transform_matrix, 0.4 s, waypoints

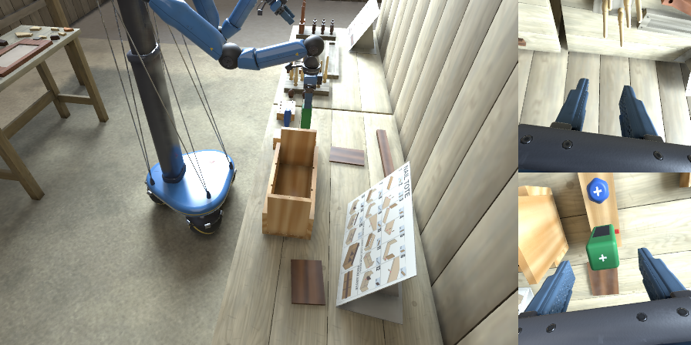R 668 -206 255, 0 0 -100, -4 100 0, 80. L 539 301 392, 69 13 -71, -6 99 12, 40. Base. Camera 675 -1414 993, -12 71 -69, 99 17 -1
right matrix: -0.999 -0.040 0.003 0.668 -0.040 0.999 -0.004 -0.206 -0.003 -0.004 -1.000 0.255; gripper: 0.080
left matrix: -0.717 -0.057 0.694 0.539 0.046 0.991 0.129 0.301 -0.695 0.124 -0.708 0.392; gripper: 0.040
base: 0.000 0.000 0.000

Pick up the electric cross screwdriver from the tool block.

right matrix: -1.000 -0.023 0.003 0.667 -0.023 1.000 0.001 -0.207 -0.003 0.001 -1.000 0.155
left matrix: -0.717 -0.057 0.694 0.539 0.046 0.991 0.129 0.300 -0.695 0.124 -0.708 0.392
